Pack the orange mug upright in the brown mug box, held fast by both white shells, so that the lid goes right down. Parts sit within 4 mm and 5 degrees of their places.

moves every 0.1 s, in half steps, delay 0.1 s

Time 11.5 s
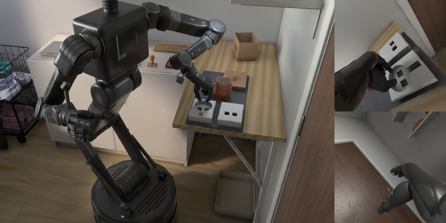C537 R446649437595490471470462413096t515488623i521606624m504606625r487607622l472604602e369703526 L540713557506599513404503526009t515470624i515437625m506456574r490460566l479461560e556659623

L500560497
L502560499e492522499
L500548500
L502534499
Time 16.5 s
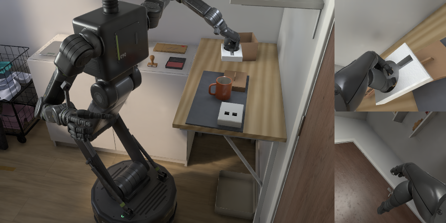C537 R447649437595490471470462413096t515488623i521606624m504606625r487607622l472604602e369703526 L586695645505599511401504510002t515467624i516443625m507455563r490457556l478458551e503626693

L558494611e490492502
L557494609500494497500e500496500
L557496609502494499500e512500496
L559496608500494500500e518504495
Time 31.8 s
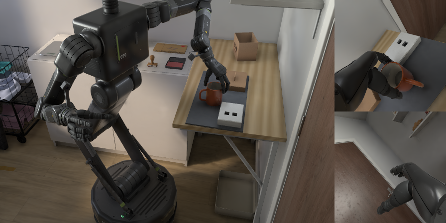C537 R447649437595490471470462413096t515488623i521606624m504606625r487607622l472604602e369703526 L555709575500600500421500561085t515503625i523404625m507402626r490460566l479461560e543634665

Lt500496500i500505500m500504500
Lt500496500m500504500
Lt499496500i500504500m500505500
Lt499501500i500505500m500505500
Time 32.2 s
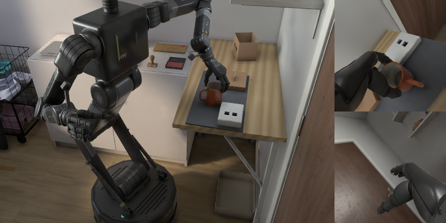C537 R447649437595490471470462413096t515488623i521606624m504606625r487607622l472604602e369703526 L555709575500600500421500561076t515499625i523408625m506408626r490460566l479461560e543634665

Li501500500m500505500
Lt500495500i500502500m500502499
Lt501481500i500508500m500507499r500500498l500500498
Lt501469498i499515500m500513498r500500497
L502486499t501467498i499516500m500516498l500500497
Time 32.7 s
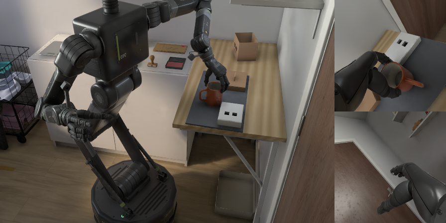C537 R447649437595490471470462413096t515488623i521606624m504606625r487607622l472604602e369703526 L555709575500600500421500561072t516498625i524410625m506410625r490460564l479461558e543634665

L502464499t501466496i498518499m499518497r500500497
L502448496r500500497l501500497
L500444497r500500497
L500458497502500499500r500500497l501499498
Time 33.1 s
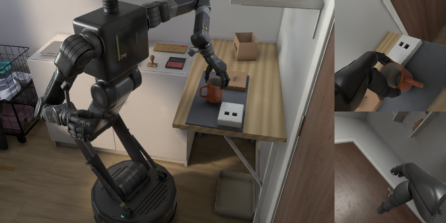C537 R447649437595490471470462413096t515488623i521606624m504606625r487607622l472604602e369703526 L555701576500600500421500561071t515497625i523411625m506411625r490460561l479461555e542632667

Lr500500497l500500498
hold
L503498498r500499498l500499498
hold
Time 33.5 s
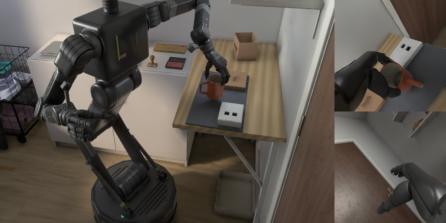C537 R447649437595490471470462413096t515488623i521606624m504606625r487607622l472604602e369703526 L555699575500600500421500561071t515497624i523411625m506411625r491460558l479460553e541632667

L503494500
L508484514500496500500r499499499l500499499
L519472533500492500500
L533466565500486500500
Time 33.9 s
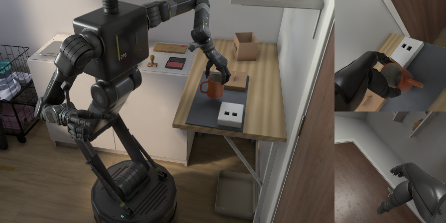C537 R447649437595490471470462413096t515488623i521606624m504606625r487607622l472604602e369703526 L556696578500600500419500559071t515497624i523411625m506411625r490459557l479459551e538632671

L544468587500480500500m501517498r500499499
L552468605500474500500
L552470608500472500500
L554470608500470500500
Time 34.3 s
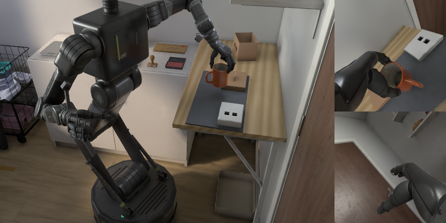C537 R447649437595490472470462413096t515488623i521606624m504606625r487607622l472604602e369703526 L564691594500600500412500548071t515497624i524411625m506411625r490458556l479459551e527636681

L553470607500466500500
L555468606500464500500e436526528
L553468607500462500500e443526523
L554468608500462500500e456522514
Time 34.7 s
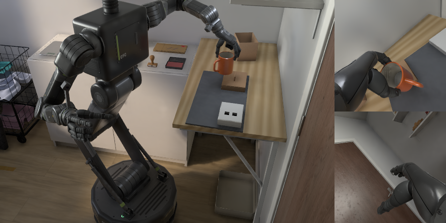C537 R447649437595490471470462413096t515488623i521606624m504606625r487607622l472604602e369703526 L575685618500600499403500524071t515497624i524411625m506411625r490458556l479459551e509642691

L553470607500460500500e463514514
L553468607500460500500e474510508
L554468608500458500500e483508504
L553468607500460500500e491508501
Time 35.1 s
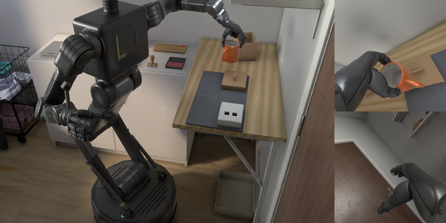C537 R447649437595490471470462413096t515488623i521606624m504606625r487607622l472604602e369703526 L585680639500600498400500498071t515497624i524411625m506411625r490458556l479459551e503645693

L552470605500460500500
L553474607500460500500
L553480610502458499500
L554486608502460499500e512498496
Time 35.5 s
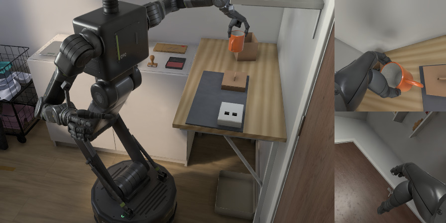C537 R447649437595490471470462413096t515488623i521606624m504606625r487607622l472604602e369703526 L595676661500600497404499472071t515497624i524411625m506411625r490458556l479459551e504644692

L554492608502462499500
L554496608500466500500
L556500610500466500500
L556500610502468499500
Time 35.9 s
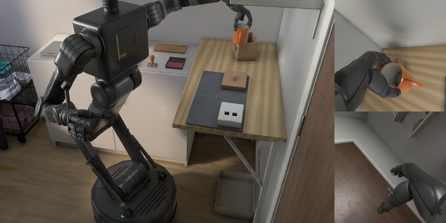C537 R447649437595490471470462413096t515488623i521606624m504606625r487607622l472604602e369703526 L603676679500600497412499452071t515497624i524411625m506411625r490458556l479459551e507643691

L553498607502472499500
L551498601502476499500
L546498590502480499500
L534500566503486498500
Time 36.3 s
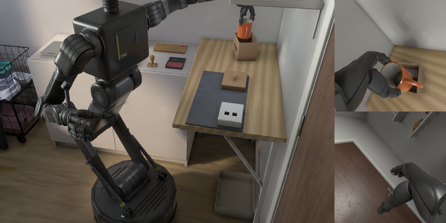C537 R447649437595490471470462413096t515488623i521606624m504606625r487607622l472604602e369703526 L614676702501600497423498436071t515497624i524411625m506411625r490458556l479459551e517638687

L524502544503492498500
L514500520
hold
hold
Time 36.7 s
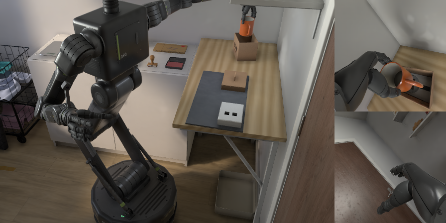C537 R447649437595490471470462413096t515488623i521606624m504606625r487607622l472604602e369703526 L618677709502600498426500433071t515497624i524411625m506411625r490458556l479459551e520637686

hold
hold
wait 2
L499494496
hold
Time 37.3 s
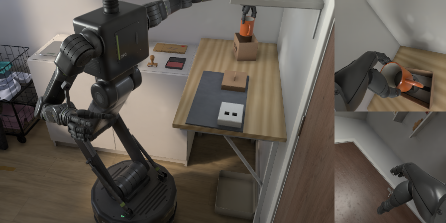C537 R447649437595490471470462413096t515488623i521606624m504606625r487607622l472604602e369703526 L617677709502600498426500433071t515497624i524411625m506411625r490458556l479459551e520637686

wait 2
L499516496500498500500
L499538496500496503500e502508496
L499562496
L502570496
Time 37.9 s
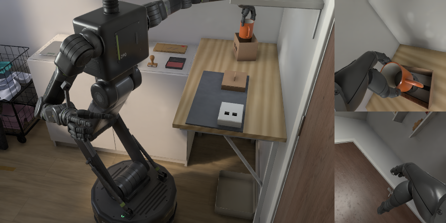C537 R447649437595490471470462413096t515488623i521606624m504606625r487607622l472604602e369703526 L617684708501600498427499432071t515497624i524411625m506411625r490458556l479459551e520638686

L500576497
L500570497
L499552496
L499532496
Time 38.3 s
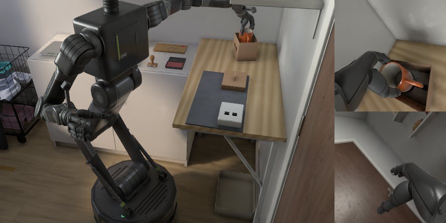C537 R447649437595490471470462413096t515488623i521606624m504606625r487607622l472604602e369703526 L617698709501600498427499432071t515497624i524411625m506411625r490458556l479459551e521638685

L499522496
L500518497
L500520497
L500522497
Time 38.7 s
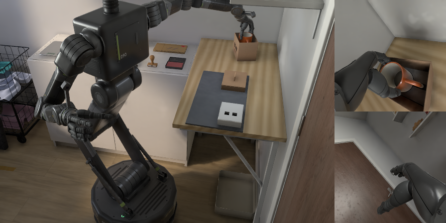C537 R447649437595490471470462413096t515488623i521606624m504606625r487607622l472604602e369703526 L617702708501600498427499432071t515497624i524411625m506411625r490458556l479459551e522638685

L499524498
L500522497
L500512497
hold
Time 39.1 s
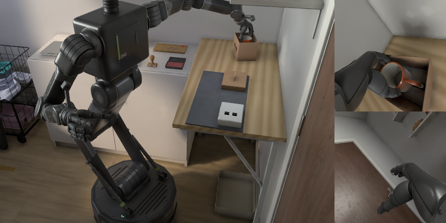C537 R447649437595490471470462413096t515488623i521606624m504606625r487607622l472604602e369703526 L618707708501600498427499432071t515497624i524411625m506411625r490458556l479459551e523637684

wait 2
L500500497t501475499i499513500m500513499r500499500
Lt500491500i500504500m500505500
Lt500501500i500499500m500499500r500501500
L499498496500500500500t500501500i500498500m500499500r500501500
Lt500501500i500498500m500498500
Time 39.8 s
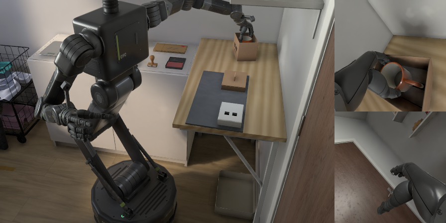C537 R447649437595490471470462413096t515488623i521606624m504606625r487607622l472604602e369703526 L617707709501600498427499432075t515500624i524410625m506409625r490458556l479459551e523637683

L499498498t500501500i500498500m500498500
Lt500503500i500497500m500496500
Lm500497500
Lt500501500i500498500r500501502l500501501
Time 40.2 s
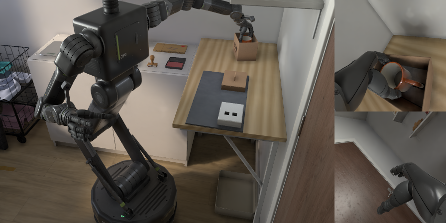C537 R447649437595490471470462413096t515488623i521606624m504606625r487607622l472604602e369703526 L617707709501600498427499432081t515502624i524407625m506406625r490458556l479459551e523637684

Lt500499500r500501504l500501503
L500496497l501503504
L502484496r500501506l500501505
L501468494
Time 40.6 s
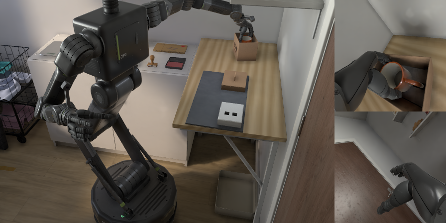C537 R447649437595490471470462413096t515488623i521606624m504606625r487607622l472604602e369703526 L617707709501600498427499432081t515502624i524405625m506405625r490459560l479460554e523637684

L499448496r500500504l500500502
L499438498r500500502l500500502
L499438498r500500502
L500450497l500500502
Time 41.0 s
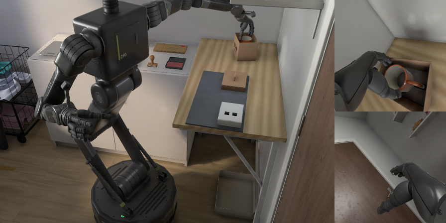C537 R447649437595490471470462413096t515488623i521606624m504606625r487607622l472604602e369703526 L617699708501600498427499432081t515502624i524405625m506405625r491460565l478461558e521637685

L502468496l501500501
hold
hold
hold
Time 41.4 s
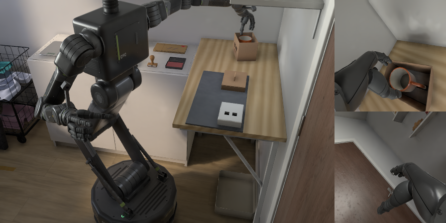C537 R447649437595490471470462413096t515488623i521606624m504606625r487607622l472604602e369703526 L617693708501600498427499432081t515502624i524405625m506405625r491460566l479461559e520637685

hold
Lt500501500i498498500m499506499
Lt501504500i496494500m498527492
Lt500508499i493491499m499546470
Lt500509499i493492499m501541455
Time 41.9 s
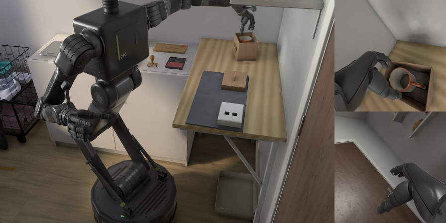C537 R447649437595490471470462413096t515488623i521606624m504606625r487607622l472604602e369703526 L617693708501600498427499432077t515504624i521401625m505424620r491460566l479461559e520637685

Lm502522460
Lm501506479
Lm500501493
hold
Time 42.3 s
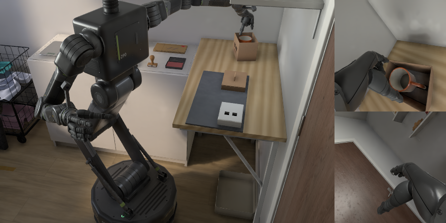C537 R447649437595490471470462413096t515488623i521606624m504606625r487607622l472604602e369703526 L617693708501600498427499432071t515512623i515396624m506456575r491460566l479461559e520637685

L499498496t501498501i500503501
L498498490502506499500t500492501i499508501
L496498483502514499500t500489501i499512500
L494498475502526499500t500487501i500511500e474514511
L491496467503532498500i500510500e469518515
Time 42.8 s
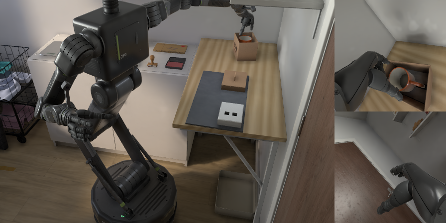C537 R447649437595490471470462413096t515488623i521606624m504606625r487607622l472604602e369703526 L617693707502600498423500436057t515504624i515408625m506456575r491460566l479461559e518638687

L490496461504538495500i500512500
L488498459504540495500t500497498i500511500
L490498461504542495500t500492499i500511500
L490498461505542497500t500490500i500512500
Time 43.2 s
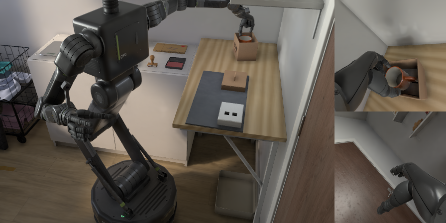C537 R447649437595490471470462413096t515488623i521606624m504606625r487607622l472604602e369703526 L615693701504600500411503454043t515496625i515420625m506456575r491460566l479461559e513641689

L491496463507542495500t500489500i500512500
L490496461507544495500t500489500i500506500
L489496464507542495500t500490500i500506500
L489498464507542495500t500490500e482518505
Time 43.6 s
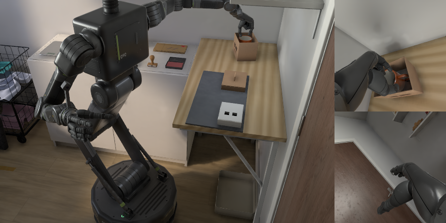C537 R447649437595490471470462413096t515488623i521606624m504606625r487607622l472604602e369703526 L613693693507600503401508485022t515482624i515432626m506456574r491460566l479461559e507642691

L490498465507542495500t500496500i500502499e483516504
L490496465508542494500t500493498i501509497m500500499r500500499l500500499e483514504
L490496465508542494500t500498500i500501500m501500500r499500500l500500501e488508504
L490496465508540494500t500496500i500499501m500500501l500500501e490510502
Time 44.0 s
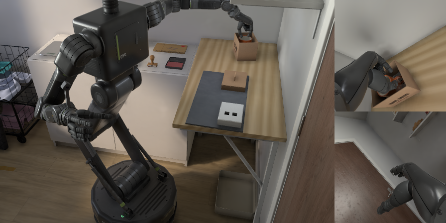C537 R447649437595490471470462413096t515488623i521606624m504606625r487607622l472604602e369703526 L611692687512599505401511513010t515473624i516440624m506456574r490460566l479461559e504645692

L490496465510540493500m500500501e490508502
L490498465511540495500t500492498i501507498m500500499r500500499l500500499e491508501
L489498464511542495500t500499500i500499500m500500499r501500500l500500499e493512500
L490496465511542495500l501500500
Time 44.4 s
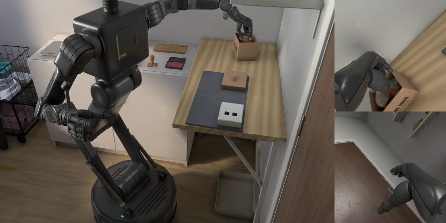C537 R447649437595490471470462413096t515488623i521606624m504606625r487607622l472604602e369703526 L610692681518598508409513539004t515468623i516441624m507456574r490460566l479461559e503647692

L490496465513540494500i499495501r500500501l500500501
L490496465514540495500
L490498465514540495500
L490498465514540495500
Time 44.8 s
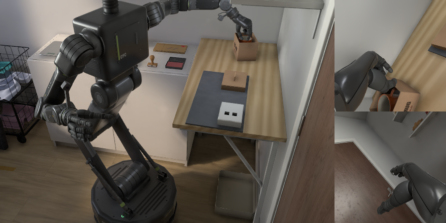C537 R447649437595490471470462413096t515488623i521606624m504606625r487607622l472604602e369703526 L608692675524597511423512563009t515470624i515436625m506456574r490460566l478461560e503648692

L490498465515540494500
L489498464515540494500
L489498464515540494500
L489498464515538494500
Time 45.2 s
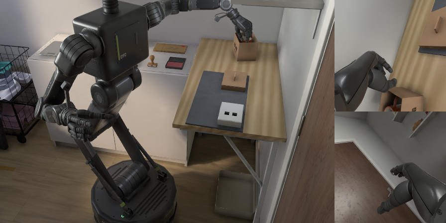C537 R447649437595490471470462413096t515488623i521606624m504606625r487607622l472604602e369703526 L606692669531594513443507582009t515470624i515436625m506456574r490460566l478461560e504648692

L489500464517538493500e503506498
L489500464518538495500e505506497
L488500462520538493500
L489500464518538495500
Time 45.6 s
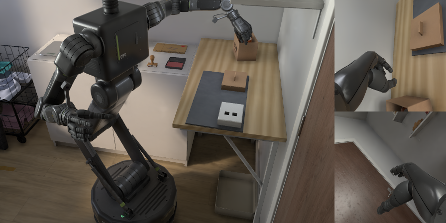C537 R447649437595490471470462413096t515488623i521606624m504606625r487607622l472604602e369703526 L604692663538591515466499594009t515470624i515436625m506456574r490460566l478461560e505648691

L488502462518538495500
L488500462520538493500
L487500460520538493500
L488500459520536493500
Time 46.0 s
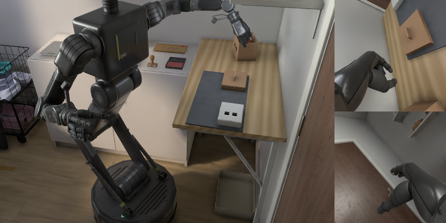C537 R447649437595490471470462413096t515488623i521606624m504606625r487607622l472604602e369703526 L602692656546587516490488599009t515470624i515436625m506456574r490460566l478461560e507647691

L488502459520536493500
L487504458523536494500
L487504458523536494500
L488502455523536494500
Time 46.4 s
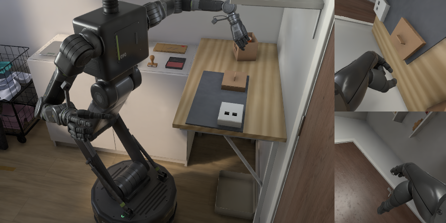C537 R447649437595490471470462413096t515488623i521606624m504606625r487607622l472604602e369703526 L600693650553584515510476597009t515470624i515436625m506456574r490460566l478461560e509645690

L487502453523536494500
L485502452521536495500
L484502450521536495500e519496492
L484504450521536495500
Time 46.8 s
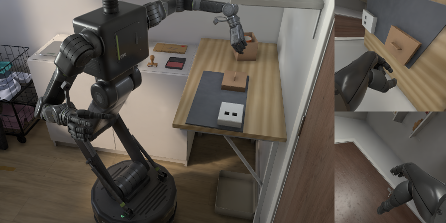C537 R447649437595490471470462413096t515488623i521606624m504606625r487607622l472604602e369703526 L598693641560579514531461587009t515470624i515436625m506456574r490460566l478461560e512643689

L485504447521538495500
L485506444522538497500
L483506438520538498500
L481508435522538499500
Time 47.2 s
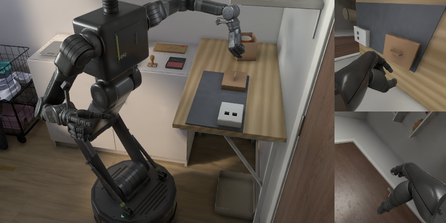C537 R447649437595490471470462413096t515488623i521606624m504606625r487607622l472604602e369703526 L595694630565575509551448568009t515470624i515436625m506456574r490460566l478461560e519640686

L480508433520538501500
L480510431518536505500
L480512426517538507500
L479512422515538511500
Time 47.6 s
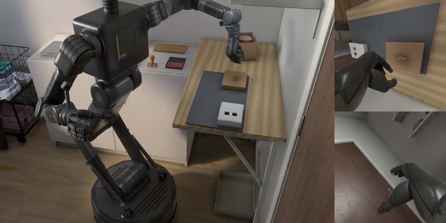C537 R447649437595490471470462413096t515488623i521606624m504606625r487607622l472604602e369703526 L591696618566575502566441546009t515470624i515436625m506456574r490460566l478461560e529635680

L478514417513538515500
L479514415513536518500
L479516412511536522500e567466421
L478518410510534525500
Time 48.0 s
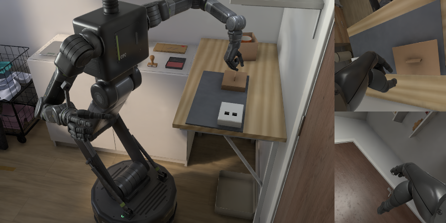C537 R447649437595490471470462413096t515488623i521606624m504606625r487607622l472604602e369703526 L587699604559580494579444526009t515470624i515436625m506456574r490460566l478461560e538631671

L481518411510530527500
L480520409509528530500
L479520405509528533500
L477522401510526532500
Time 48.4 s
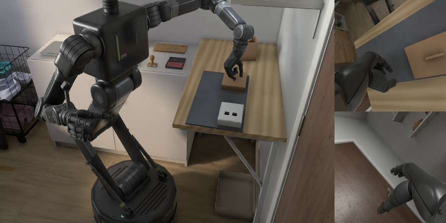C537 R447649437595490471470462413096t515488623i521606624m504606625r487607622l472604602e369703526 L582703585540591489592460502009t515470624i515436625m506456574r490460566l478461560e553627648

L477524394511524534500e542510362
L476526390513522532500
L475526385513520532500
L470526381514518530500
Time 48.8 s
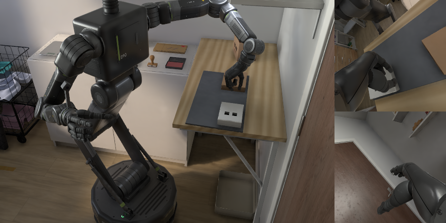C537 R447649437595490471470462413096t515488623i521606624m504606625r487607622l472604602e369703526 L577708565517598492597482485009t515470624i515436625m506456574r490460566l478461560e560631620

L472524390512514524500e491542355
L472520402512510516500e480538367
L481518428507506510500e478530400
L488514455503504505500
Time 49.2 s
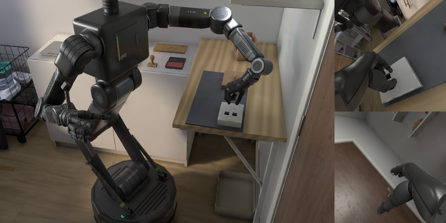C537 R447649436595490471470462413096t515488623i521606624m504606625r487607622l472604602e369703526 L571713545501600499597499476009t515470624i515436625m506456574r490460566l478461560e557639594

L496510481
hold
hold
hold
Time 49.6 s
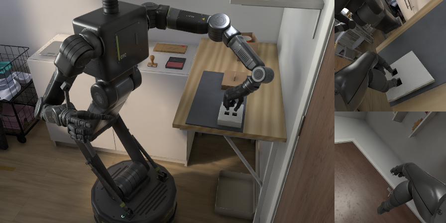C537 R447650436595490471470462413096t515488623i521606624m504606625r487607622l472604602e369703526 L570715540500600500597500474009t515470624i515436625m506456574r490460566l478461560e556640590

hold
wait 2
L501500504
hold
L501500504
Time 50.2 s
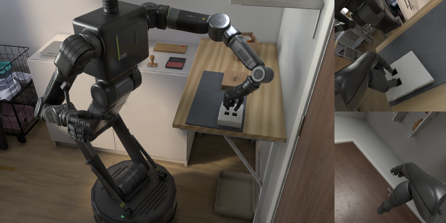C537 R447650436595490471470462413096t515488623i521606624m504606625r487607622l472604602e369703526 L570715541500600500597500475009t515470624i515436625m506456574r490460566l478461560e556640591

hold
hold
hold
L500518500
L498536501500502500500
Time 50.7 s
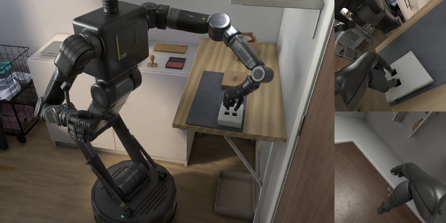C537 R447649437595490471470462413096t515488623i521606624m504606625r487607622l472604602e369703526 L570716541500600500597500475009t515470624i515436625m506456574r490460566l478461560e556641591

L498542501
L500528500
L500514500
hold
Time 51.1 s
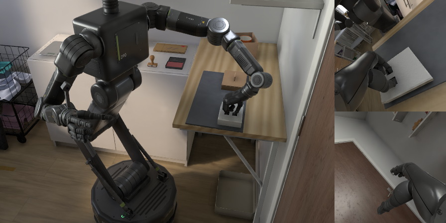C537 R447649436595490471470462413096t515488623i521606624m504606625r487607622l472604602e369703526 L570722541500600500596500474009t515470624i515436625m506456574r490460566l478461560e555645589

hold
hold
Lt500496500i501504500
hold
Lt500496500i500505500
